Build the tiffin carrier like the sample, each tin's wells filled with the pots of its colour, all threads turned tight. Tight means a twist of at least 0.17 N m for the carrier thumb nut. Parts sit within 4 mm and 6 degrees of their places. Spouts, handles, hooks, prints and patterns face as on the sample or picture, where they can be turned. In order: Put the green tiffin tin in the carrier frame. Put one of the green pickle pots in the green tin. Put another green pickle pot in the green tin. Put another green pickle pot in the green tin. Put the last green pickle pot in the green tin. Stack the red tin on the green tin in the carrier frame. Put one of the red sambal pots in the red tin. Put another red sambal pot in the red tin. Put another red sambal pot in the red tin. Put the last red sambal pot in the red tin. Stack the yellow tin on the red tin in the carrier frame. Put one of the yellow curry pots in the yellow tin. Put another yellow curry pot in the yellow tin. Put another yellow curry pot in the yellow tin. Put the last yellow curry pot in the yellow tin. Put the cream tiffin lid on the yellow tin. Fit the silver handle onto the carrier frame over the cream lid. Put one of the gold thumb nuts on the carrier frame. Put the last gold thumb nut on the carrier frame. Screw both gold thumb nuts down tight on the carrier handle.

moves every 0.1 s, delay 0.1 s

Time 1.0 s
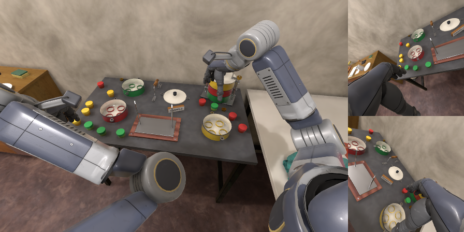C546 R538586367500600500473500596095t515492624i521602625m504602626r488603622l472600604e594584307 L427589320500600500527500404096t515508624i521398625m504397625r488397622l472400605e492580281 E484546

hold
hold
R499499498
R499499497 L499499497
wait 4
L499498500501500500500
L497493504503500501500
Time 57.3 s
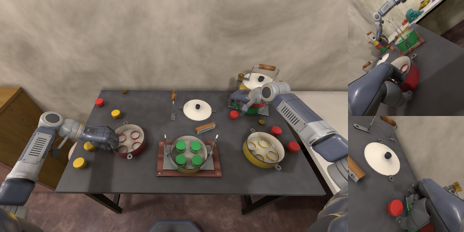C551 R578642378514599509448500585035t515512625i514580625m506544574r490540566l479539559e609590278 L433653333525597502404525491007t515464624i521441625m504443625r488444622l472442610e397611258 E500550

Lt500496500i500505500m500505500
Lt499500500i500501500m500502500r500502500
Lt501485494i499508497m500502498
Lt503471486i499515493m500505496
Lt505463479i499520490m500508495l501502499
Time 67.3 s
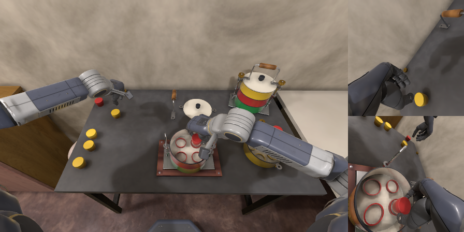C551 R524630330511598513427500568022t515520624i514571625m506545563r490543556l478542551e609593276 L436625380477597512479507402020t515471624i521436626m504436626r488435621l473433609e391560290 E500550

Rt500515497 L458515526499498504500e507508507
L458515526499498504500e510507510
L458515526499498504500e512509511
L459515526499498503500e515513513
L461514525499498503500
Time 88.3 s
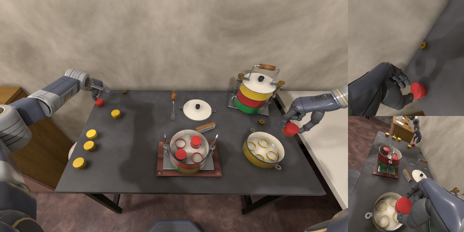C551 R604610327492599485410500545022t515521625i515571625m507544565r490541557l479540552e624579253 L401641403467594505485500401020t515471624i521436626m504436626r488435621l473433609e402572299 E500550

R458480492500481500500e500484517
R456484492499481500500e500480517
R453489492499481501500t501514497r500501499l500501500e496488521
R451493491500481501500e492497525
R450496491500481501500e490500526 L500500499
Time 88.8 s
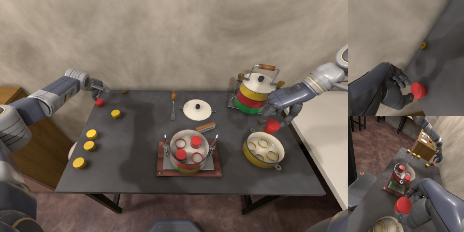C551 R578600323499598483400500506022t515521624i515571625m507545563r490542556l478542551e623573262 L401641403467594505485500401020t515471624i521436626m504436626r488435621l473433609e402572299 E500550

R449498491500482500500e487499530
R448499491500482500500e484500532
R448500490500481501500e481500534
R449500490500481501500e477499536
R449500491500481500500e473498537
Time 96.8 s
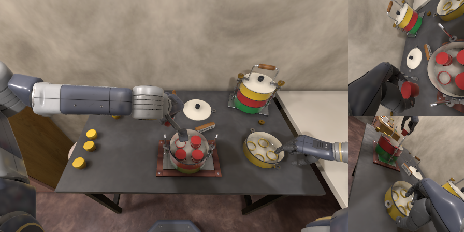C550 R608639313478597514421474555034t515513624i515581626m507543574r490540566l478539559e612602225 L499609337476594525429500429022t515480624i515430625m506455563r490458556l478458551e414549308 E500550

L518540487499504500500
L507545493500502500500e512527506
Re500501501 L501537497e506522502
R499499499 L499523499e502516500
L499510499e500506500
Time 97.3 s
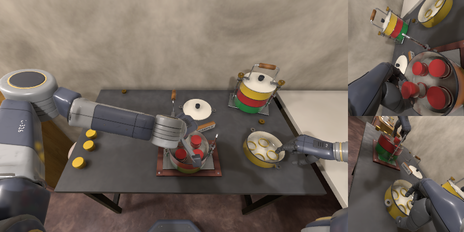C550 R608639313479597514420475555034t515513624i515581626m507543574r490540566l478539559e612602225 L509627330477594526425500434022t514480624i516429625m506455563r490457556l478458551e424560313 E500550

hold
hold
hold
hold
hold
R498498499 L498499499
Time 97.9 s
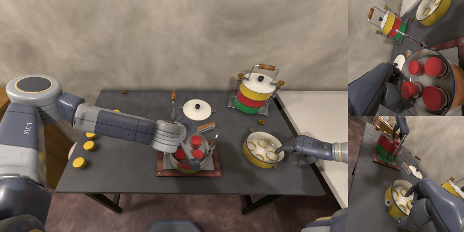C550 R608640313479597514420475555034t515513624i515581626m507543574r490540566l478539559e612602225 L509631331478594526425500434022t514480624i516429625m506455563r490457556l478458551e425562313 E500550

hold
R498499499 Lt502485497
hold
hold
hold
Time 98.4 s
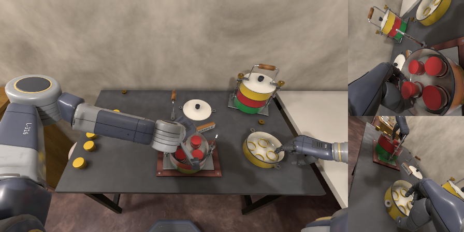C550 R608639313479597514420475555034t515513624i515581626m507543574r490540566l478539559e612602225 L509631331478594526425500434022t515480624i516429625m506455563r490457556l478458551e424562313 E500550

Rt500497501i501504501m499500505r500500501
Rt500490501i502512501m499503521r500498512l501499504
Rt500482500i505520500m498524543r498512540l501501527
Rt500479498i505519498m498555545r497546553l497525547
Ri504513498m499553529r497564541l493555541
Rt500492498m500540508r499555516l492559518
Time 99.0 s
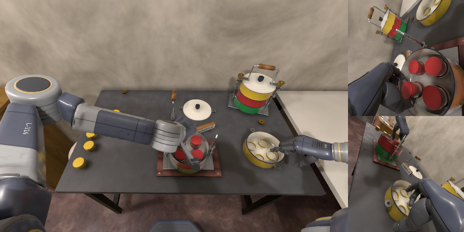C550 R608639313479597514420475555072t515496625i519600626m504565617r488550606l479540587e612602225 L509631331478594526425500434022t515480624i516429625m506455563r490457556l478458551e424562313 E500550

Rm500518499r501524500l495542497
Rm500508499r500510498l499518493
Rl500508496
Lt503485497i501515496
hold
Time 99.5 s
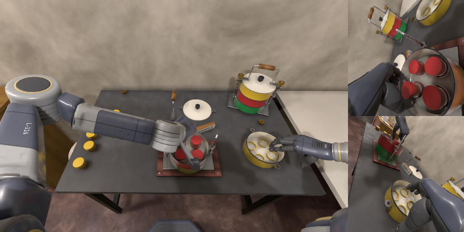C550 R608639313479597514420475555096t515488623i521604625m504606625r487606622l472603603e612602225 L509631331478594526425500434022t515480624i516429625m506455563r490457556l478458551e424562313 E500550

Rt500511501i500494500m500492500r500494500l501496502 L499501499
R499500499t500517501i500488500m500487500r500488500l501491505 L499504499
Rt500515501i500487500m500487500r500489500l501492504 L500507499
Rt500513500i500488500m500487500r500489500l500494503 L500508499
Rt500513500i500487500m500488500r500489500l500492503 L499507499t500485497
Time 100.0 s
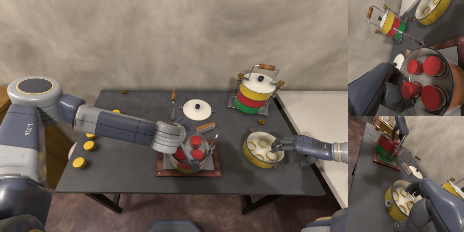C550 R608640313479597514420475555076t515503624i521592625m504595625r487596622l472597606e611602225 L509633331478594526425500434022t517480624i515430625m506455563r490457556l478458551e425563313 E500550

Rt500514500i500487500m500488500r500489500l500491503
Rt500512500i500488500m500488500r500488500l500490502
Rt500510500i500488500m500488500r500488500l500487500
Rt500508500i500489500m500488500r500488500l500489500
Rt500506500i500495500m500495500r500489500l500490499
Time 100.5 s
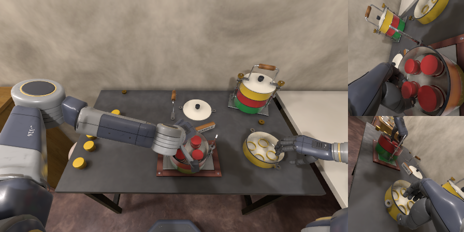C550 R608640313479597514420475555039t515520624i521574625m504576625r487579622l472582610e611602225 L509635331478594526425500434022t516480624i515430625m506455563r490457556l478458551e425565313 E500550

R499502500t500502500i500497500m500495500r500494500l500495500
R499510500t500499500m499500500r500496500l500494500
R499517499t500503499i500496500m500498500
R499520499501501500500t500501500i500499500m500499500 Lt499485497
R499520499t500506499i500497500m500498500
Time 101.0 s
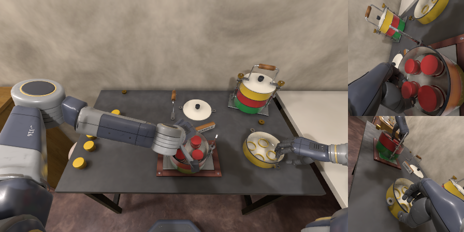C550 R608644313479597514420474555028t515525624i521566625m504569625r487568622l472571609e610604225 L509635331478594526425500434022t516480624i515430625m506455563r490457556l478458551e425565313 E500550

R499518499t500499500i500501500m500499500
R499513499500500500500t500500501e499501502
R499506499t500498501
R499501499
hold
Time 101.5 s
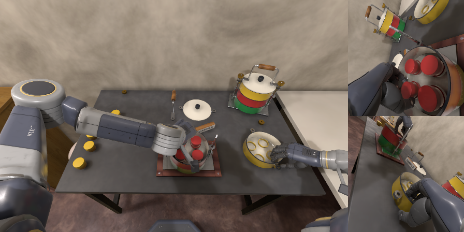C550 R608652313479597515421474555025t515527624i521566625m504567625r487568622l472570609e608607226 L509635331478594526425500434022t515480624i515430625m506455563r490457556l478458551e425565313 E500550

hold
Rt500506500i500495500m500495500r500494500l500495500 Lt500491498i501509498
R500500499 Lt500499500i500502500
Rt500506500i500495500m500495500r500494500l500495500 L499498499t500501500i500499500
Rt500506500i500495500m500495500r500494500l501494500 Lt500502500i500497500
Rt500505500i500495500m500495500r500494500l501494500 Lt500503500i500497500
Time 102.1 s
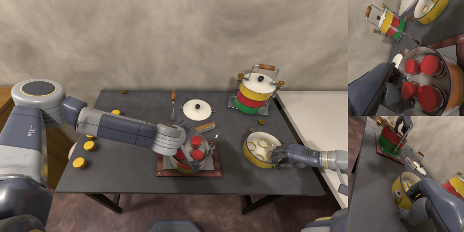C550 R608653313479597515421474555015t515532625i521562625m504562625r487562622l472565609e608607226 L509635331478594526425500434025t515482624i515428625m506455563r490457556l478458551e425565313 E500550

Rt500506500i500494500m500495500r500494500l500494500 Lt500506500i500493500m500500502r500501501l500501501
R499500499t500506500i500494500m500495500r500494500l500495500 Li500493500m500501506r500501502l501502504
Rm500495500r500495500l500495500 L500497500t500503500r500502506l500501503
Rt500501499i500499499m500494500l500495500 L500485500m500500506r500501504l501502505
Rm500494500 L499471499m500500506r500503504l500500503e498482500
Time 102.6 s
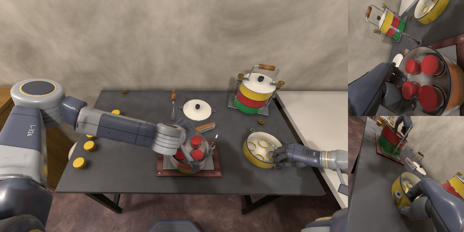C550 R608652313479596515421474555004t515537626i521556626m504557626r487553622l472556609e608607226 L509634331478594526425500434034t515488624i515420625m506456568r490459559l478459554e425564313 E500550

Rt501513496i500492498m500497499r500496499l500496500e500501501 L499458499r500502503l500500503e496473499
Rt503531487i499483494m501494496 L499449499r500501503l500500502e494469498
Rt505544476i498476489m501490493 L495446499m500500501e491467494
R499499499t506545473i498473486m501490494r502494497l501496498 L488450498499500499500m500500501e483472490
R498489499t504542474i498472485r502493497l501495498 L472465495497500497500r500499501l501500501e465485481
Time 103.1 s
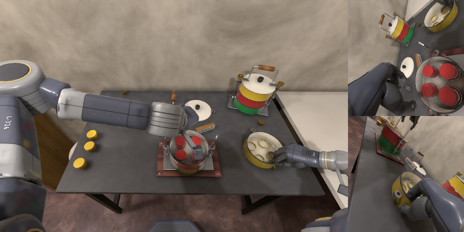C550 R608653313479597515421474555000t517541624i521555626m504551623r487549622l472553610e608607226 L508612331478594526425500434035t515488624i515420625m506456574r490461564l478460558e422551312 E500550

R496477499500499500500 L456482493495500496500r500499501e449495471
R489467495500495500500i498471485m500494497l499498500 L448502492494500495500r500499501e443508463
R481460490501490501500l498499500 L448513492494500495500r500500501l500501501
R474458487501486501500 L449520491494500495500r500500501
R470458486500484501500e511486502 L450521492495500495500e454520446
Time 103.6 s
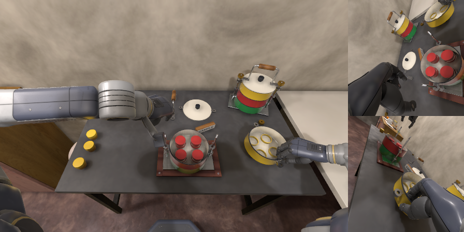C550 R604640311478597513417474549000t518542624i520555626m504550623r488547621l473550609e611603225 L487604328485597518424500434035t515488624i515420625m506456574r490460565l479460559e396550295 E500550

R469459486500483501500e512484504 L450521492495499495500e461516441
R469459485500483501500t501540475l499500500e511485507 L449520492494499495500
R469458485500483501500e511486510 L449520492494500495500
R468459486500483501500e511485513 L449521493495500495500
R468460487500482502500e511484517 L449521493495500496500
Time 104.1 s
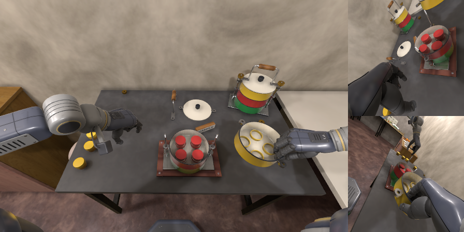C550 R587617304474596506406474521000t518543624i520555626m504550623r488547621l473550609e617595227 L460616324494600508425501434035t515488624i515420625m506456574r490460566l478461560e376559263 E500550

R468461488500482502500e511484521 L449521492495501496500
R467465493500482501500e510484528 L450521492495501496500
R465471499500482501500t500540475i498471484l499499500e508485536 L450520493494500495500
R464479507500482502500e504486544 L450520493494500495500
R464486514500482502500e499488550 L450521493495501496500
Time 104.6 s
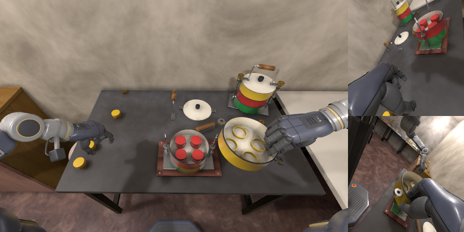C550 R569598300473596496404473489000t518543624i520555626m504550623r488547621l473550609e623586241 L433628320503600498425501434035t515488624i515420625m506456574r490460566l478461560e373568239 E500550

R464494522500482502500e493490556 L450521492495501496500
R463502528500482501500t498540475i497471485e486491560 L453520492495500496500
R464508532500483501500e478493561 L463518494496500497500
R464511535501483501500e471494559 L476516496497501498500
R465514537501483501500e465494557 L489510498
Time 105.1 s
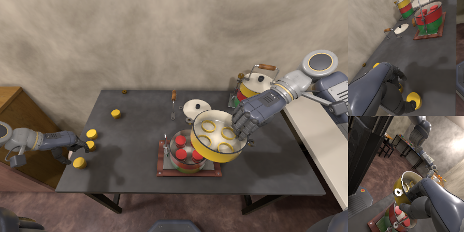C550 R550596312474596486414471458000t518542624i521555626m504550623r488547621l473550609e618580271 L408639316511599488425501434035t515488624i515420625m506456574r490460566l478461560e376576232 E500550

R467514535501484501500e462493551 L497503499
R475514526500488501500e467497536
R485514515500493501500t497540475i497471484l500499499e478499521
R494509506501497501500
hold
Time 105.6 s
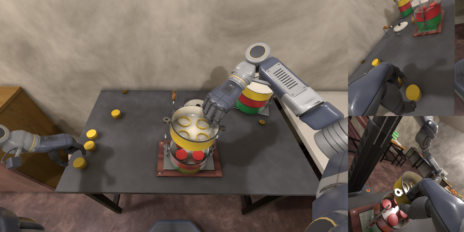C551 R535604328478595480428470438000t518542624i521555626m504550623r488547621l473550609e601578294 L405642316512598487425500434035t515488624i515420625m506456574r490460566l478461560e376577232 E500550

Rr501494497l500497499
Rt496539475
hold
hold
R502500498t496540476r501496497l499499500 L501499499
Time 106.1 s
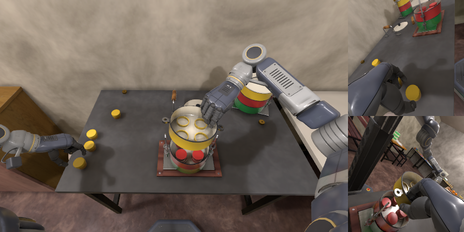C550 R534605329477595481428470437000t518542624i521555626m504550623r488547621l473549609e601578295 L405641316512598487425500434035t515488624i515420625m506456574r490460566l478461560e376577232 E500550

L502499499
hold
R501499499
Rt495540476m501495498r501495497l500499499
hold
R500502499501498499500
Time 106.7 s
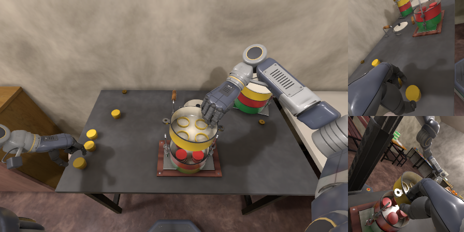C550 R535605329477595481428470437000t518542624i521555626m504550623r488548621l473550609e601578294 L405641316512598487425500434035t515488624i515420625m506456574r490460566l478461560e376577232 E500550

R499508500502496497500l500497499
R499513500504495495500
R498516500504495495500
R499515500503496497500
R500513499
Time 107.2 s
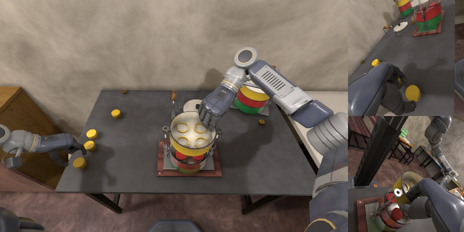C550 R534612329486598484431479431000t518542624i521555626m504550623r488547620l473550609e599578296 L405641316512598487425500434035t515488624i515420625m506456574r490460566l478461560e376577232 E500550

R501511499501500500500
R501510499
R501508499500500500500e499500501
R501508499
R501506499
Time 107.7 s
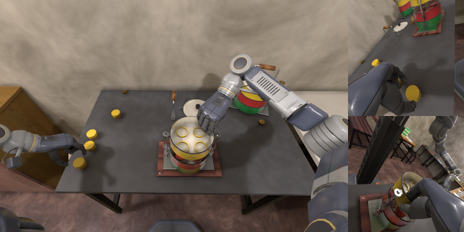C550 R534618330487598485431480430000t518542624i521555626m504550623r488547620l473550609e598580296 L405641316512598487425500434035t515488624i515420625m506456574r490460566l478461560e376577232 E500550

hold
hold
hold
R500507499 L501508499
R500515499 L501516499
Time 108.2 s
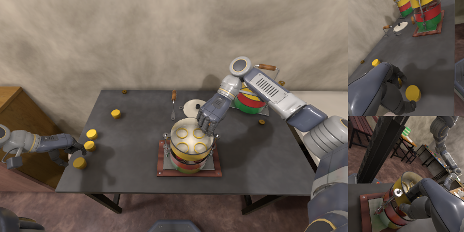C550 R534619330487598485431480430000t518542624i521555626m504550623r488547620l473550609e598581296 L405641316512598487425500434035t515488624i515420625m506456574r490460566l478461560e376577232 E500550

R500516499 L502519499
R501512499 L501516499500500501500
R501506499 L501509499
hold
hold
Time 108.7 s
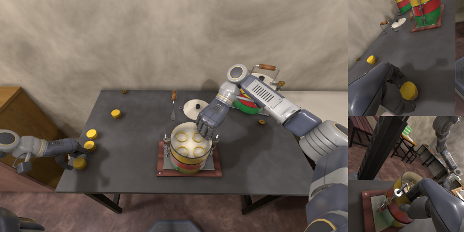C550 R534626330487598485431480430000t518542624i521555626m504550623r488547620l473550609e597584295 L406650316511598487425500434035t515488624i515420625m506456574r490460566l478461560e377582233 E500550

hold
Rt496521491i499484494m500498499r500498499l500499500 L501500499t500495500i500505500
R501499499t500499500i500499500m500499500r500499500l500499500
Rt500499500i500501500m500502500r500502500l500502500 Lt500495500i500505500
Rt499498500i499503500m500503500r500503500 Lt500496500i500505500
Rt499498499i500504499m500504500r500505500l498504500 Lt500496500i500505500
